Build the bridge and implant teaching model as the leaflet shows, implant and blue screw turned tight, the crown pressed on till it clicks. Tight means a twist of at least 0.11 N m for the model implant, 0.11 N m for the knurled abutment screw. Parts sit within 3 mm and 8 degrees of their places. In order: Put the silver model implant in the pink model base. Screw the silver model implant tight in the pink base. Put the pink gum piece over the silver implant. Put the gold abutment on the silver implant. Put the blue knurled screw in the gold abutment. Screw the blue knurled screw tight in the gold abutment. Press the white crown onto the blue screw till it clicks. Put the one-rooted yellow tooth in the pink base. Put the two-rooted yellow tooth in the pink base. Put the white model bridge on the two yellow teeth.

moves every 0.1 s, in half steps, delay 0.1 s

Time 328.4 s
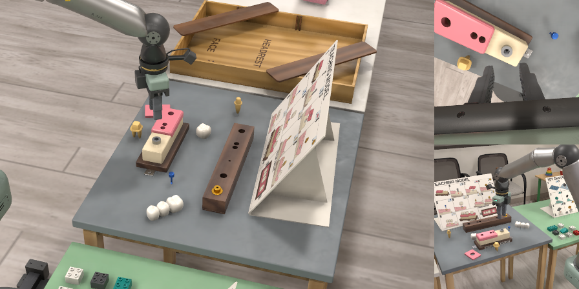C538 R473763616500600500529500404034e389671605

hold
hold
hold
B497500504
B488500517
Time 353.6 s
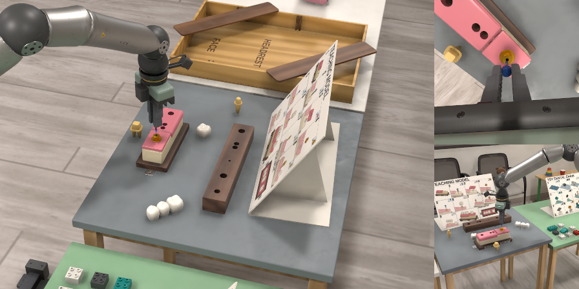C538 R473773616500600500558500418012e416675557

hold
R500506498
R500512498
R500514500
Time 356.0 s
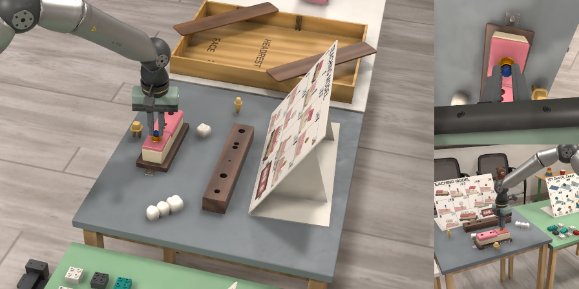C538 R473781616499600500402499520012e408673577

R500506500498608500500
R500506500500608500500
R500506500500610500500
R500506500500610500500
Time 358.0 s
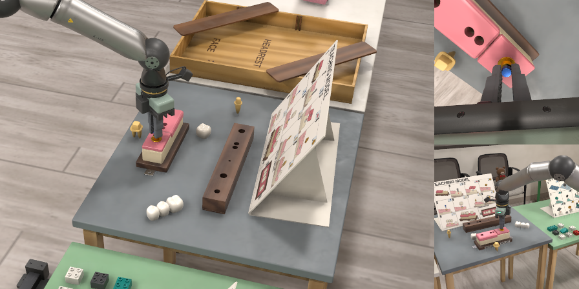C538 R473781616500600500541500409012e391684610

R500506502500522500500
hold
hold
R500506502500502500510
R500506502500502500509
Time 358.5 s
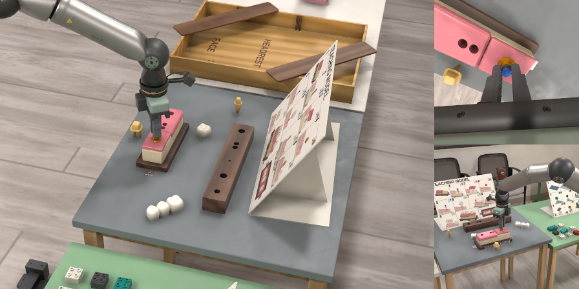C538 R473781616501600500532500405012e391685611

hold
hold
R500500500500474500500
R500500500500432500500
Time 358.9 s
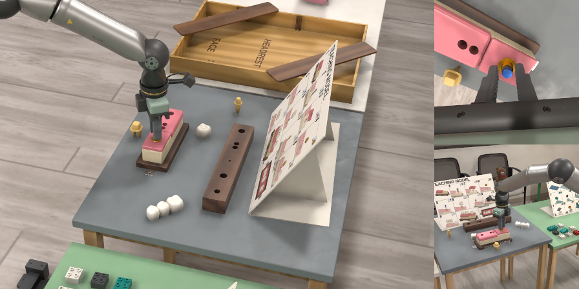C538 R473782616501600500534500406022e391685610

R500500498500402500500
R500498498500392500500
R502500500500392500500
R500500502500394500500
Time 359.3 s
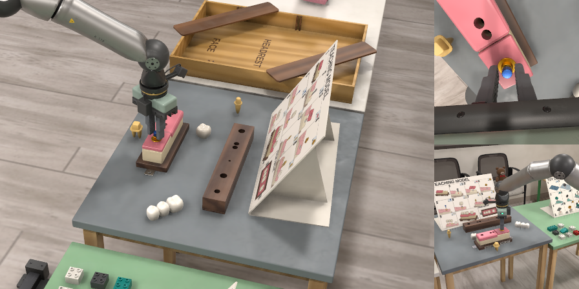C538 R473782616501600500588500452021e394680604

R500500500500392500500
R500498500500392500500
R502500500500392500500
R500500500500392500500e520486463
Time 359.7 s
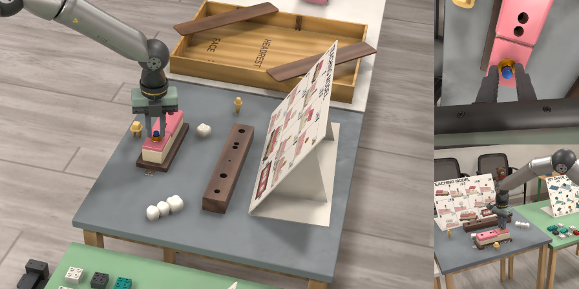C538 R473782616501600500595499532021e397677598

R500500500500394500500
R500500500500394500500
R500498500500392502500
R500500498500392502500
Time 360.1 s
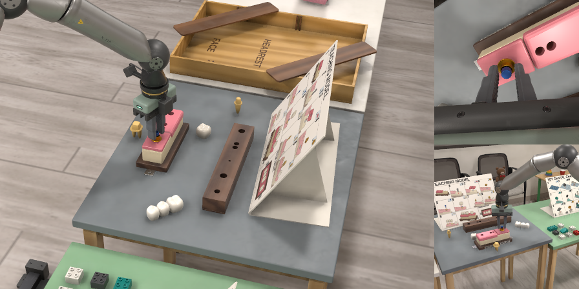C538 R473782616500600500542500591021e401675590

R500500500500392500500
R500500500500392500500
R500500500500392500500
R500500500500392500500
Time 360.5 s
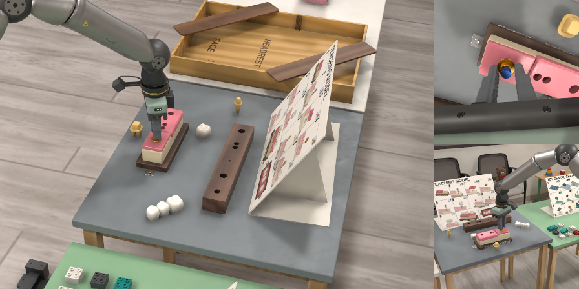C538 R473782616500600500461500592021e404674584

R500500500500394500500
R500500500500394500500
R500500500500392500500
R498500500500392500500
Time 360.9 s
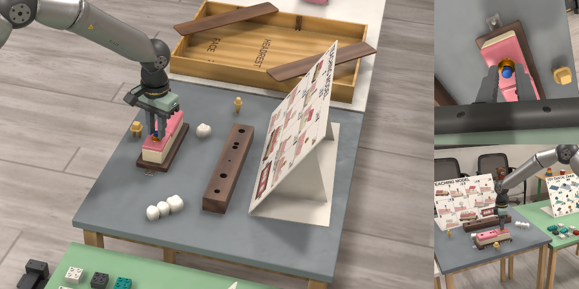C538 R473782616500600500406500535021e408673578

R500500500500392502500
R500500500500392502500
R500500500502392500500
R500500500502392500500
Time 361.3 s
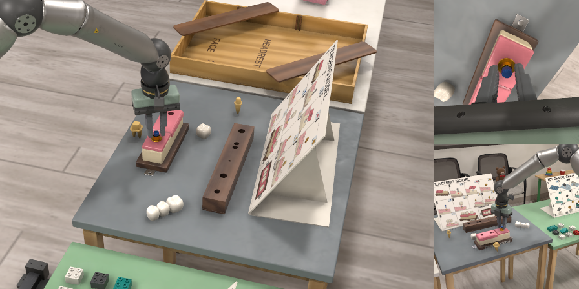C538 R473782616500600500411499454021e412674571

R500500500500394500500e520508465
R500500500500394500500
R500500498500392500500
R500500500500392500500
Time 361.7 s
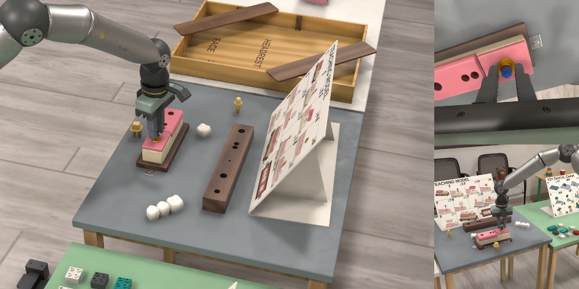C538 R473782616500600499483499402021e416676564

R500500500502392500500
R500500500502394500500
R500500500500418500500
R500500500500460500500
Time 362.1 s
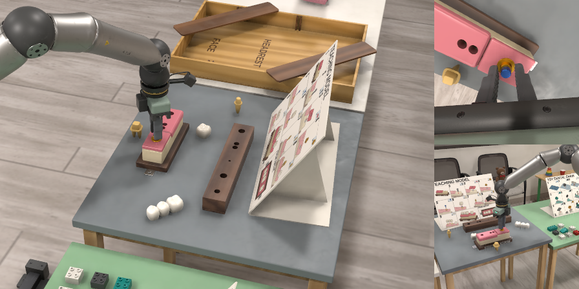C538 R473782616500600500549500413021e419679558

R500500500
hold
R500500502500500500479
hold
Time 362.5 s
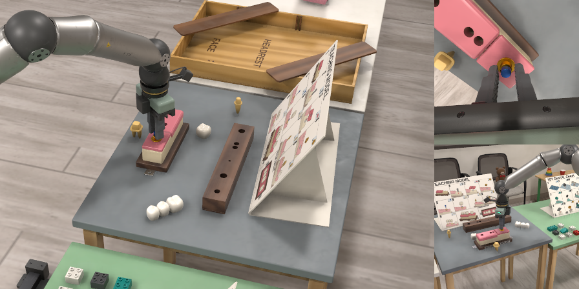C538 R473782616500600500558500418019e419679558

hold
hold
R500500500500508500500
R500500500500546500500
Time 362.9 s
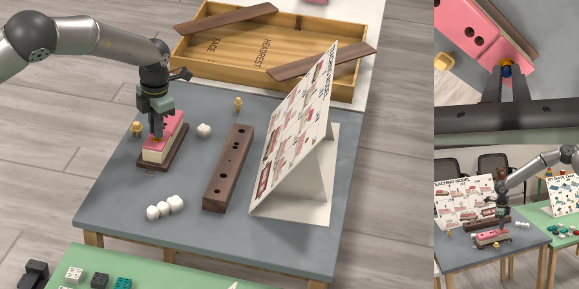C538 R473782616500600500556500417012e419679558

R500500500500586500500
R500500500500604500500
R500500500500608500500
R500502500500608500500
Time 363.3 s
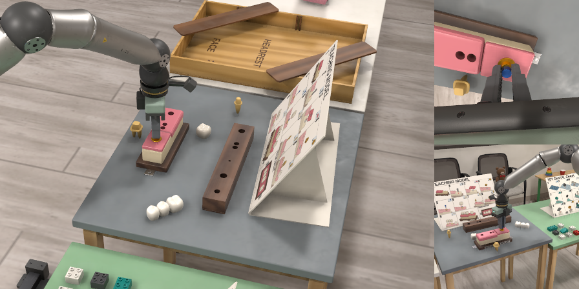C538 R473782616500600500487500401012e415676564

R500502500498608500500
R500502500498608500500
R500502500500608500500
R500502500500608500500e487496523
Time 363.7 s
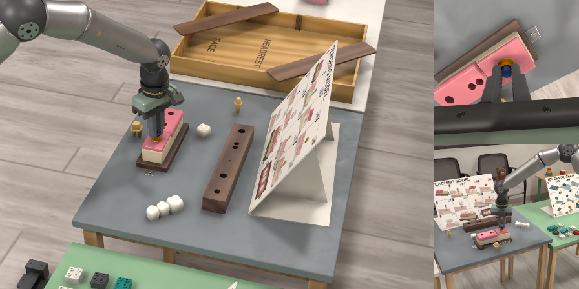C538 R473782616500600500418500443012e412674571

R500502500498608500500
R500502500500606500500
R500502500500606500500
R500502500500608502500
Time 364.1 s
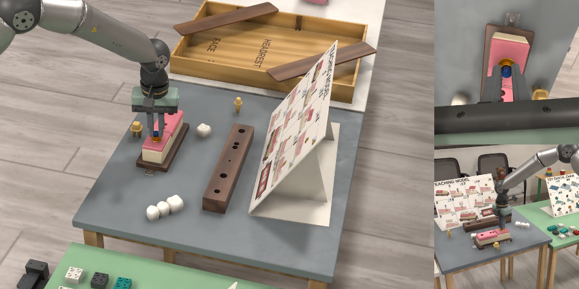C538 R473782616500600500402500520012e408673577

R500502500500608502500
R500502500498608500500
R500502500498608500500
R500502500500606500500
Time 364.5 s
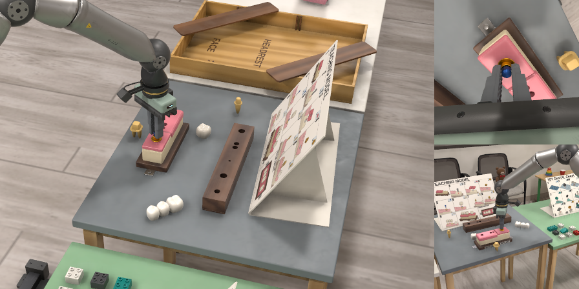C538 R473782616500600500449500586012e405673584

R500502500500608500500
R500502500500608500500
R500502500500606500500
R500502500500606500500
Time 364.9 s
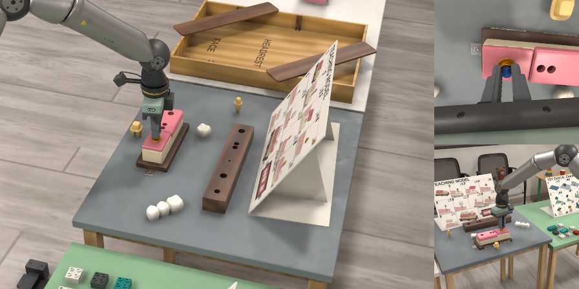C538 R473782616500600500528500596012e401674590

R500502500500608500500
R500502500500608500500
R500502500500608500500
R500502500500608500500
